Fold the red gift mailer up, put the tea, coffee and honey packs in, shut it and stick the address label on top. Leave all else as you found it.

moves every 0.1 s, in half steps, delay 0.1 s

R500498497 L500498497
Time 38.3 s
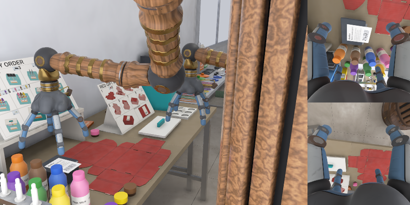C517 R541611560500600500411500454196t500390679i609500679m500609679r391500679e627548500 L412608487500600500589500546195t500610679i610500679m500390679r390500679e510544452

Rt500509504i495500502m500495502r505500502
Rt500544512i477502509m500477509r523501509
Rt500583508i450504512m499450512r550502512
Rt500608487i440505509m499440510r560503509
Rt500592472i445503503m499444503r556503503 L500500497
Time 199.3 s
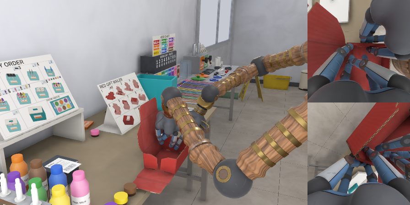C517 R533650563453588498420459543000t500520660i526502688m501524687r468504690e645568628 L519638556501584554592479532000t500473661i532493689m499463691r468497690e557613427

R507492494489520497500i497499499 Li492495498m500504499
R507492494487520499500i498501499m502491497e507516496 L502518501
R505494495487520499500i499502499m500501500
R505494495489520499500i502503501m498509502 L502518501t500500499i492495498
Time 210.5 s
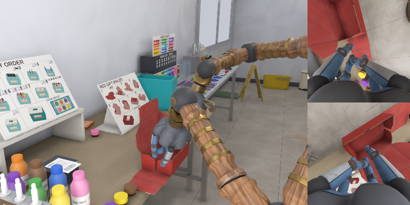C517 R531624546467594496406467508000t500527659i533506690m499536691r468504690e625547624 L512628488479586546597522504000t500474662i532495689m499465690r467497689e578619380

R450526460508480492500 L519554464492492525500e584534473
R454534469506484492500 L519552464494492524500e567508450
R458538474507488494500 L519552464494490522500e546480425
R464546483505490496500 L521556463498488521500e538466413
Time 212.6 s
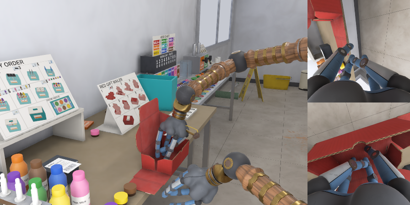C517 R516651539473596498404473492000t500528658i532506689m499536690r468504689e609558609 L521657472440567545580550532000t500474662i532495689m499465690r467497689e611613349

Rm500499500 L501500502
R501524502500500492500t500501499i500496500m500498500r500497500 L494518508505492503500e503510512
R498522501500500485500 L482540519510482508500e508526529
R498522501500500484500m500497500 L474548528511478511500e503532541
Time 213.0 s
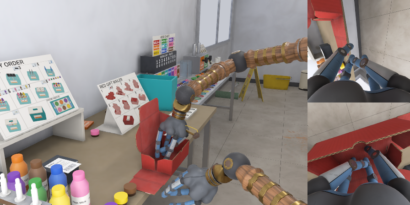C517 R515651539476597499403476492000t500528658i532506689m499537691r468504689e607557607 L519660473438565544578550537000t500474662i532495689m499465690r467497689e612615351

R498522501500500484500i499496500m500496499 L471546531509478512500e493530543
R498522501501500481500m500497500r501497500 L466528528507486509500e472518535
R500522500501500481500t500501499m500498500 L461506523504494505500e449502518
R502522499502500483500m500497500 L471484514502498501500e440484500
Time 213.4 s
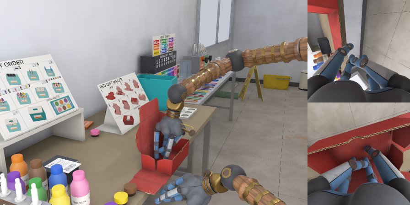C517 R514650539488599499401488491000t500527659i532505689m499538691r468503689e601555602 L512668479428558539569553550000t500474662i532495689m499466690r467497689e606619358

R502520501502500483500t500501499m500498500 L489466505502500499500e442470485
R502520501501500481500m500498500r501498500 L498454501503502497500e443458474
R504520501501500481500 L501446504505504496500e438450469
R506520500501500487500t500501499i499497500 L500448508509508495500i502498501e445448467
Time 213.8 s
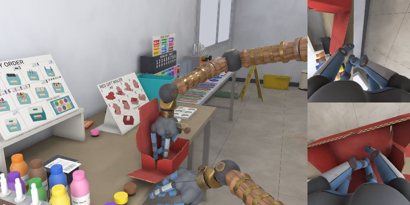C517 R513650539499600500400499491000t500527659i532504689m499539691r468502690e596554597 L509661480429558541570551550000t500474662i530496689m499466690r467497689e594610353

Ri500502500r500501500 L501454510514514492500i503497501e460450467
Rm500497499r500502500 L501464510514512492500e474460472
Ri500503500 L502476508509508493500i503497501e481472482
Rm500496499 L501486504505506496500i504498501e489486491
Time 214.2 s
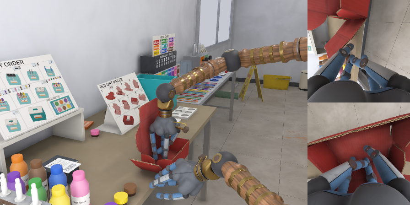C517 R513650539499600500400499491000t500527659i532504689m499539691r468502690e597554597 L509652482435557551576543549000t500474662i531494689m499466690r467497689e587602348

Rt500501499m501492498 Li505499501e496494495
Rm501490497r500501500 Li497500499
Rt500501499m501488497 Li502501500
R511520501 L502500501i505501500
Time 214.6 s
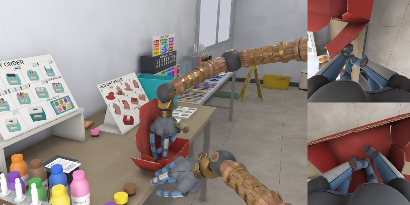C517 R513650539499600500400499491000t500528658i532505689m499539691r468503690e597554597 L509651482437557553577541548000t500474662i528493689m499466690r467497689e587601347

Rt500502499m501489497 Li509501501
Rm501488497 Li510501501
Rt500502500m501482495 L505500503i511501501
Rm501481495r499501500 Li512501501
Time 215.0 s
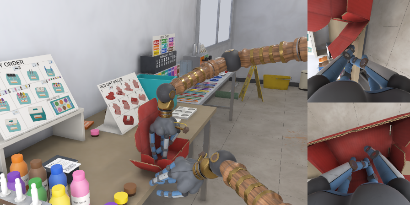C517 R513650539499600500400499491000t500529658i532505689m499539691r468503690e597554597 L509651482437557553577541548000t500474662i526494689m499466690r467497689e588601347

Rm501480495 Li512501500
Rt500499501m501480495 Li512501500
Rt500501499m501486497r499499500 Li510501499
Rt500500499i500498500m501485496 Li510501500
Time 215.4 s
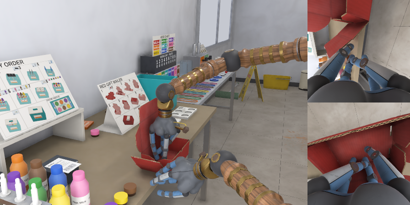C517 R513650539501600500400501491000t500528660i532507689m499533689r468504689e596554597 L510651482437557553577541548000t500474662i533495688m499466690r467497689e588602347

Rt500500499m501487496r499499500 Li506500501
Rt500501498i501498500 Li503500501
Rr500499500 Li501499501
R508518500501500487500t500501498m501487496 Li500499501
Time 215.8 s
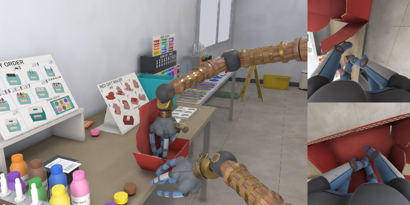C517 R513650539500600500400500491000t500527660i532506689m499532689r468504689e596554597 L510651482437556553577541548000t500474662i538496689m499466690r467497689e588602347

R506518500502502479500i500498500m501487495r501499500 Li499499501
R506518500502502479500t500500499i500500501r500500501 L503488510505502496500i498499500
Rt500501498i500501500m501489496 L504472524512508491500
Rt500499500i500501500m501492497 L506462538515510488500i499500500
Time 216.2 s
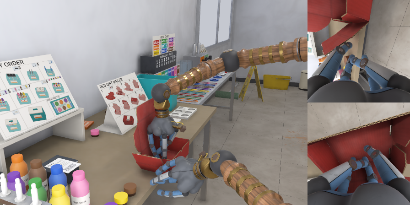C517 R513650539507600501401507492000t500526659i531505690m499529688r468504690e593554593 L510649484439556556579538548000t500474662i535495689m499466690r467497689e586600346

Rt500501499i500500499m500494498r503499499 L502464545513506488500i499500500
Rt500499500i501500500m500495499r506499498 L499470550511504487500e453490523
Rt500500499i501499500m500496499r505498498 L498472554509502487500i503500501e450492530
R509518504499500498500t500499500i500499500m500497499r499498499 L499470556506502490500i503500501e451494534
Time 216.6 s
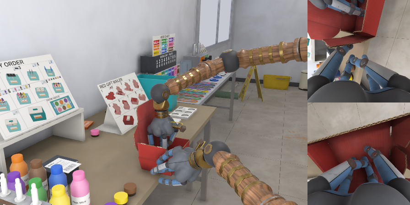C517 R513650539508600501401508492000t500525659i532506689m500528687r472504689e593554592 L510642494447556564584526548000t500474662i533494689m499466690r467497689e576597351

R512520505498500509500t500499500m500497499r495500501 L505466555502504491500e448494539
R514520505498502517500m500498499 L510470553493504489500i501501501e431480544
R516520504501502520500i500499500m500499500 L514476550482506488500i498501500
R516520504501500520500m500508502r497501501e529508531 L511486541473510487500i499504500
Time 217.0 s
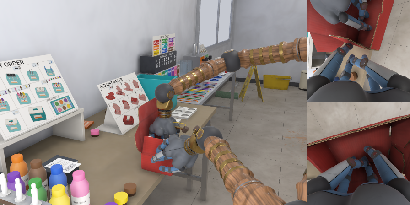C517 R514651539498600499400497492000t500525659i531506689m499528687r472503688e599555600 L511636505453562563587519545000t500474662i531491689m499466690r467497689e562593360

R514522505500500523500m500511502r496501501e532510533 L505496526467512486500i502506501
R514524505498500523500i499498500m500511502r495500501 L502502516467512486500i504507502
R513524503498500523500t500501500m500502500r494501502 L501510512469510484500
R509524502500500516500t500502500i498498500m500501501 L499520511469514484500i507508502
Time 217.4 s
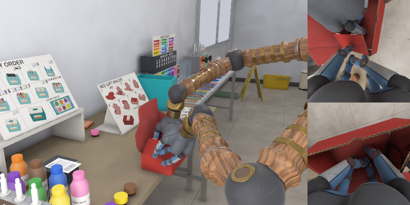C517 R515651539480598498402479492000t500524659i532507689m499539689r473504688e607556608 L513635509465578551592519534000t500474662i527488688m499466690r467497689e543578371

Rt500503500i499497500m500496500r492499502 L495530505469520486500i509509502
Rm500499501r492498502 L492536502473526491500i511510503e452440544
Rt500502499i498495500m500495499 L490538501477530498500i508513503e464450535
Rt500503498i498494500m500496500r488498503 L492536502482532503500i510514503e473462530
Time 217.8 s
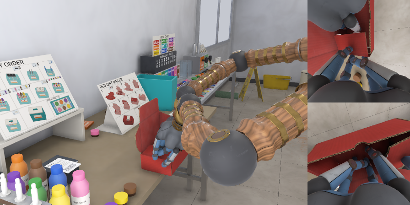C517 R516651540473596497404473492000t500527659i533508690m499537690r474505688e609557610 L512637509475588540597519517000t500474662i528485688m498466690r467497689e534566378

Rt500502499r488498503 L491534505484530502500i505514501m502504499
Rr487498503 L493520498488522503500i504514500
Ri500495500m500498500 L495510497492514502500i500510500
Rt500501499i500495500m500497499 L499508496494508502500i500506500
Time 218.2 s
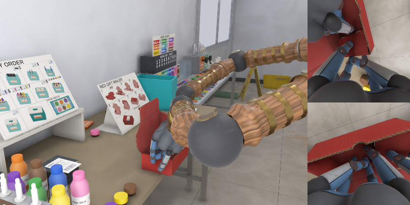C517 R516651539474596498404474492000t500528659i531506690m499536690r473504689e608557609 L510642509479591537597523498000t500474662i539501691m499466690r467497689e531561381

Rm500496499 L499506496496504501500i500505500
Rr487498502 Li496504499
Ri501494500m500498500 Li495503499m501504499
Rt500500499r485498503 Li494502499
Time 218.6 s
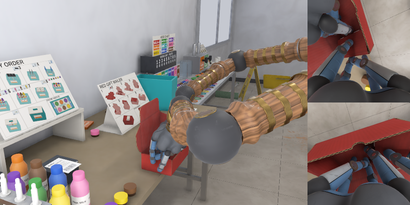C517 R516651539474597498404474492000t500528659i531506689m499536690r472504689e608557609 L510642509480591536597523495000t500474662i541503691m499466690r467497689e531561381

L495506497499510504500i493501499
Rt500501500m500496499r486499503 L488510495499522511500i492500498
Ri501494501r482499503 L484512494500530515500i490500498m502504499e499482490
R503522503499500498500t500501499 L482514495500534516500i488499498e499478488
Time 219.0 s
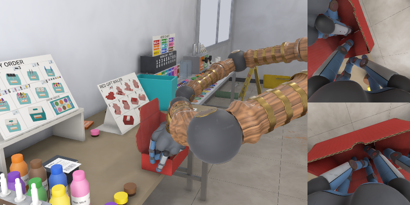C517 R516651539474596498404474492000t500527660i531506689m499536690r472503689e608557609 L509643509480590539595528485000t500474662i540503691m498467690r467497689e531559380

Rt500500499i502494501 L480514495500536516500i490498498m502504499
Ri503494501m500497499r482499504 L478514496500534516500i487496497m503504499
Rt500501499i504494501 L476514496500534516500i488495497m503504499
L477516498500534516500t500500499i488494497m504504499
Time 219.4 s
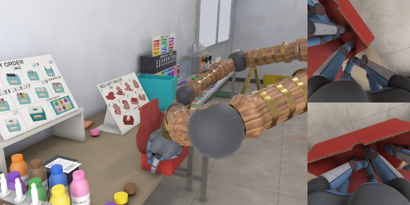C517 R516651539474596498404474492000t500527660i530506689m499535690r471503689e608557609 L505646508480587545584539462000t500475662i535503690m497469689r467497689e531555377

Ri505493501m500499500r480499503 L479514500498530517500i488493497m505504499e491474505
Rr481498503 L481514499494526516500i486492496m506504499e487472514
Rr481498503 L483512498491520513500i483492495m507503499
Ri506493501r480498503 L487512499492514508500i481493495m508503499
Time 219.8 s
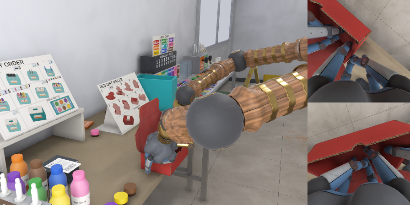C517 R515651539473596499404473492000t500528659i530506689m499536690r470504689e608557609 L502647509480585548569547445000t500476662i540495691m495471688r467497689e529549379

Rt500501499i507493501 L491510498495508505500m509503499
R505522505 Li479498495m510503500
Li477500494m511502500
Ri507492502r482497503 Li476501494
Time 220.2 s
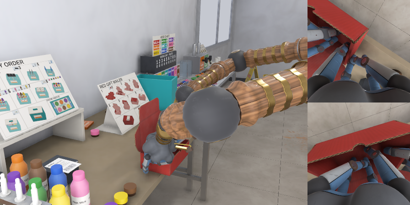C517 R515651539473596499404473492000t500528659i531506689m499536690r470504689e608557609 L501648509480586548565548441000t500476662i541491691m495471688r467497689e529548380

Rr479497504 Li475502493m512499500
Rt500502499m500497500 L493502498495502497500i473503493m513496501
Ri506492502r479496504 L491496498489506491500t500499499i472503492m514496501
Rm500496499 L487490499488510485500i471504492m515495500
Rt500501499i507493502m500496499r478496503 L487486497489514482500i470505491m515495500
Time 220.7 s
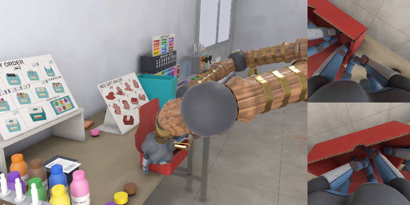C517 R515651539473596498404473492000t500528660i531505689m499538691r469505690e608557609 L500647508486589544565542437000t500476663i540491691m495471688r467497689e526542384

Rr478496503 L489488497492512486500i468505491m516494500
Rm500496499r477495503 L493490498i467505490e495486512
Ri508493502r474495503 Li466505489m517493501e499494502
Li465506489m518493501
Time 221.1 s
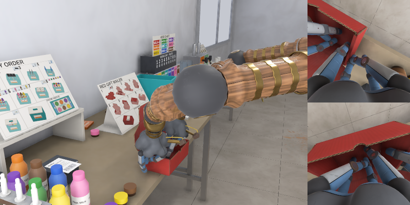C517 R515651539473596498404473492000t500528660i531505690m499536690r470504690e608557609 L499646509496591540565533432000t500476662i540492691m495471687r467497689e524538388

Rt500500499i509492502m500497499r473495503 L498494494i464506488m519494501
Ri505493501 Li463507488m520495501
Ri504493500m500498500r473494503 Li462507487m520496500
R505524505t500501499i504494500m500499500r477494502 Li461508486m521498500
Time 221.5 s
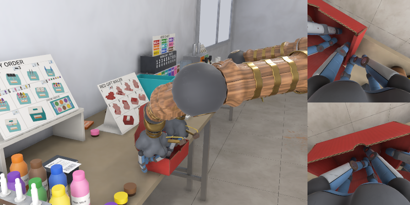C517 R515651539473596498404473492000t500527659i531504690m499535690r466505691e608556609 L499646509496591540565533432000t500476662i539492691m496471687r467497689e524538388

Ri508494501r477494502 Li460508486m522499499
Ri508494501m500497499r481494501 Li459509485m522500499
Rr485493501 Li458509484m523501498
Ri506494501m500498500 Li458509483m524502498
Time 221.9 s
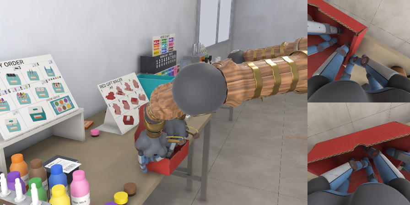C517 R515651539473596499404473492000t500528659i533504689m499536690r462505690e608556609 L499646509496591540566533432000t500476662i537493691m496472687r467497689e524538388

Ri509495502r483493502 Li457509483m524502498
Ri509495502r486493502 Li457508482m525503498
Rm500496499r487493502 Li457508482m526504497
Rr489493502 Li457508482m526505497
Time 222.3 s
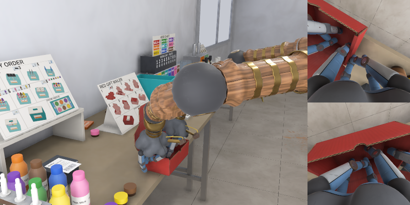C517 R515651539473596498404473492000t500527660i534504689m499537691r461504690e608556609 L499646509496591540566533432000t500476662i535494690m496472687r467497689e524538388

Ri508495502r490493502 Li457508482m527507496
hold
Ri508496502r491492502 L502496493501494502500i456508481m528509495
Ri505496502 L509498493499482504500m529510495
